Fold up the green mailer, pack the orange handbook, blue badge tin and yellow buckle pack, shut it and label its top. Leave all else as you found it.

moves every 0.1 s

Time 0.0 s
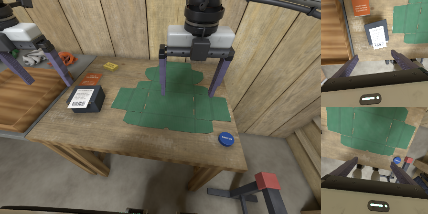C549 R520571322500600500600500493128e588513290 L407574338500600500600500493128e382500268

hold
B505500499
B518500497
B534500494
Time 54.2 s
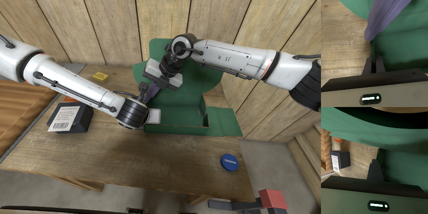C549 R484602346452587507587549495000e578542298 L486619336503583555600500493009e420524305

L499494502
hold
hold
L499503502
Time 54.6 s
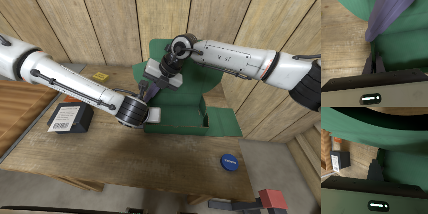C549 R485602346452587507587549495000e578542298 L486618336503583555600500493009e419523305

L499507502
L499512502
L499515502
hold
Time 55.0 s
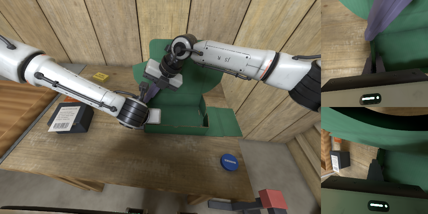C549 R485602346452587508587549495000e578542298 L486620336503583555600500493009e419525305

hold
hold
hold
hold
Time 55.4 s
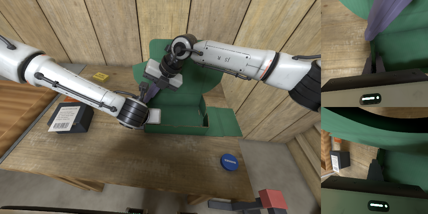C549 R485602346452587508587549495000e578542298 L486620336503583555600500493009e419525305

hold
hold
R504529501
hold
hold
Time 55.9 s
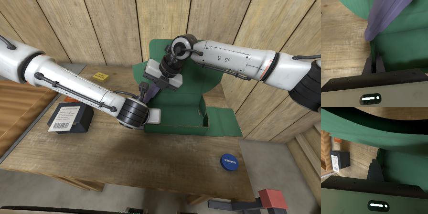C549 R485602346452587508587549495000e578542298 L486620336503583555600500493009e419525305

L499497502499499500506
L499486502e498487497
R504529501 L499485502
hold
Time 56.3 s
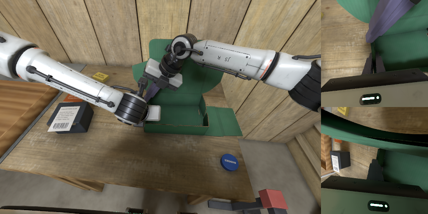C549 R484602346451587507587549495000e578542298 L486616336504584555600500494009e419522304

L499504501
L499511501
L499518501
L499525501
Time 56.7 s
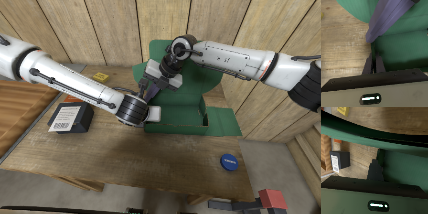C549 R485603346452587508587549495000e578543299 L486618337503583556600500494010e419523305

L499529501
L499530500
L499524500e507511503
L498525501498500501500
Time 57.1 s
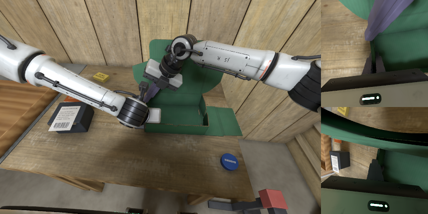C549 R485602347452587508587549496000e578542299 L486620337504583555600500494009e420525306

hold
hold
hold
R504507500 L499519501498500501490
R508488499497500496514 L499515500
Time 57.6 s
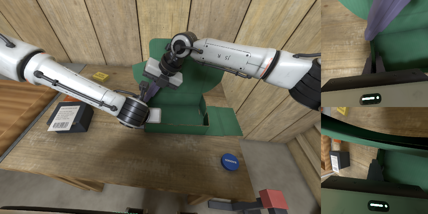C549 R485601345453588507588547495000e578541298 L486619336503583555600500494009e420524305

R524479497498500495500 L498513500
R540477495499500495529
R550488493499500494500e531484490
R554496492499499493518e533486487
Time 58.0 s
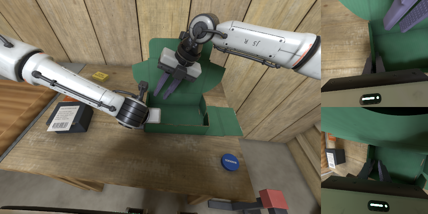C549 R503593342461592506592540494039e588535295 L486619336504583555600500494009e420524304

R555498492498499493500
R555498492498500493515
R556499492498500493500
R556500492498500493515
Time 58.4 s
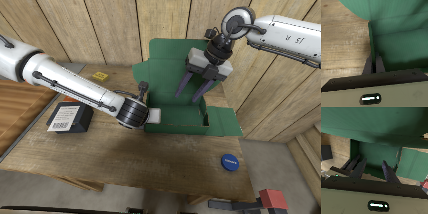C549 R527592338470595504595530494070e602532287 L486619336504583555600500494009e420524304

R555502493499500493500
R555506494499500493505
R555511494498499493500
R554516495498499493506e520501481
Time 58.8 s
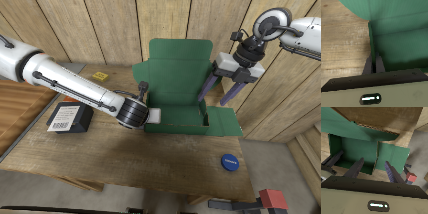C549 R551594335479598503598521494087e614532278 L486619336504583555600500494009e420524304

R552520496498500493500e519502480
R551522496499500493503e517504481
R545528497499500493500
R537533499499500494500
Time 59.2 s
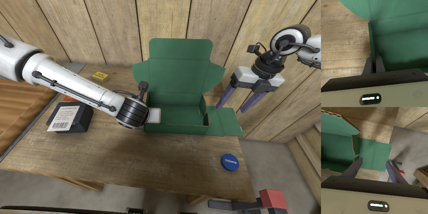C549 R572604333489599502599511494090e621533270 L486619336504583555600500494009e419524304

R527536500499500494500
R517535500499500495500
R508523501499500497500
hold
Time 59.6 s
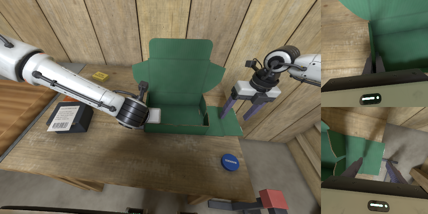C549 R578616332494600500600506494090e622538269 L486619336504583555600500494009e420524304

hold
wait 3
R499502502
hold
hold
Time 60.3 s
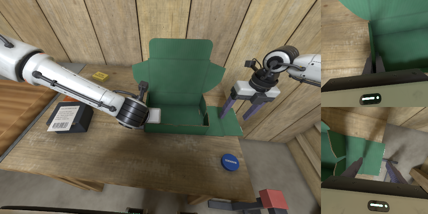C549 R578616332494600500600506494090e622538270 L486619336504583555600500494009e420524304

hold
R498509500
R495516499500501499500
R493515500
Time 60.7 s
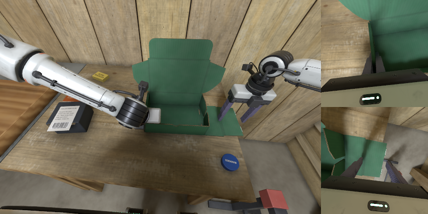C549 R577619332495600500600505494090e621539270 L486619336504583555600500494009e420524304

R491509501
R488505502
R485501502
R487495502
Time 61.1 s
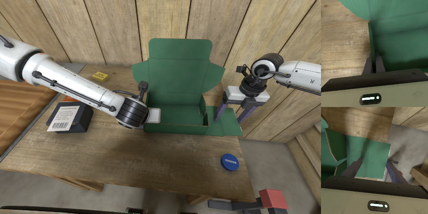C549 R573621332497600500600503493092e619540273 L485619336503583555600500494009e419524304

R488489502
R485480502500499505500
R482474502500499507500
R476471502500499509500e501488498
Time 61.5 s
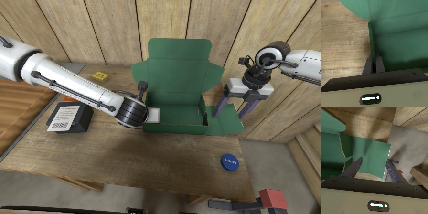C549 R571612333494600500600506493092e619537273 L485619336503583555600500494009e419524304

R472474502501500510500e500491500
R468480502501500512500
R469486503500500512500
R471491503500500512500
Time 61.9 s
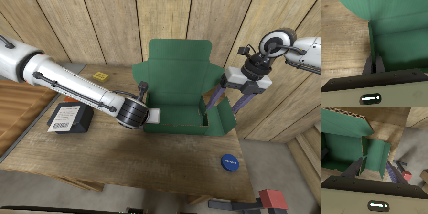C549 R559603333480598501598520493090e619535273 L486620336503583555600500494009e419524304

R477494503501500511500
R504491501501500509500
R532487499500500506500
R546498498500500505500
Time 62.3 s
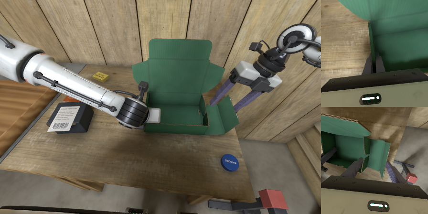C549 R564599333469595503595531494090e622536269 L486620336503583556600500494009e420524304

R545515498500500505500
R532529499500500505500
R515535500500500505500
R492529502500500509500e501511497
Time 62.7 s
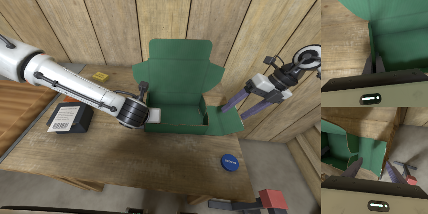C549 R574611332461592503592539494090e627541261 L486620336503583556600500494009e420524304

R475518503501500513500e499511500
R463507503501500514500e497509504
R460499504501500513500
R470491503501500508500
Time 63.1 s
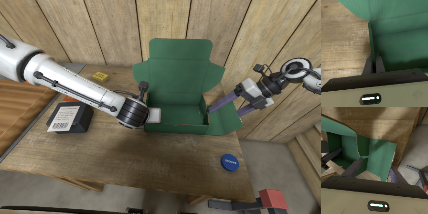C549 R561613333445584504583555495090e626545262 L486619336504583556600500494009e420524304

R484484502500500503500
R486475501
R479470502 L499514497
R471471502
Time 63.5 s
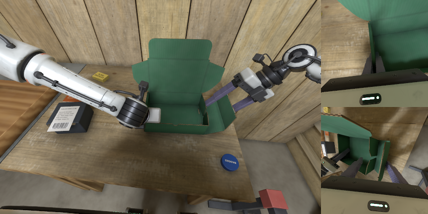C549 R554601334444583504583556494090e625543264 L486619337503583556600500494009e420524305

R465476502
R461485503
R466491503
R497491501
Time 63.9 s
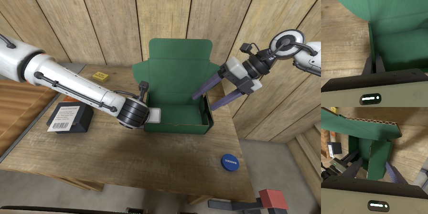C549 R540595334444583503583556495090e621540270 L486619337503583556600500494009e420524304

R531490499
R550492498e517496476
R552496498e515496477
R552499498e512498480
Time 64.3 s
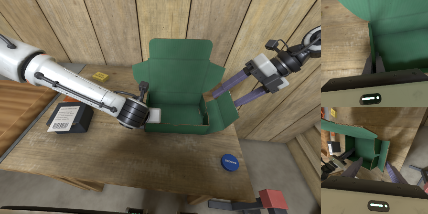C549 R558592333443582504582557495090e627539262 L486619337503582557600500494009e420524305

R553501498500500500496
R551507498
R545516498499500500480
R530531499
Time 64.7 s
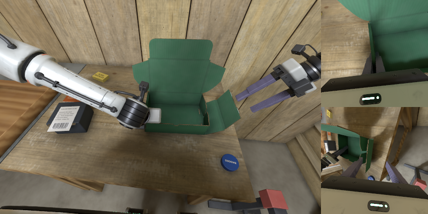C549 R582596331442582504581558495082e630540255 L486620337504583556600500494009e420524305

R515540500
R505529501
R501511501
R500502501
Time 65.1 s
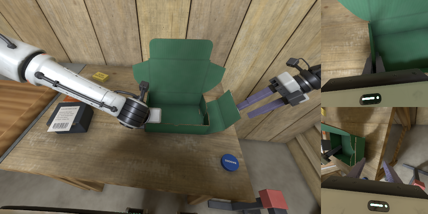C549 R584605331442582504581558495070e630544255 L486620337504583556600500494009e420524305

hold
hold
hold
hold
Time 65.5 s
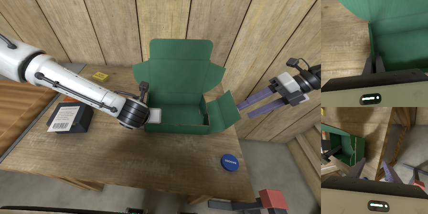C549 R584606331443582504582557495070e630544254 L486620337504582556600500494009e420524305

hold
R481501503
R462501505e496498508
R454501505
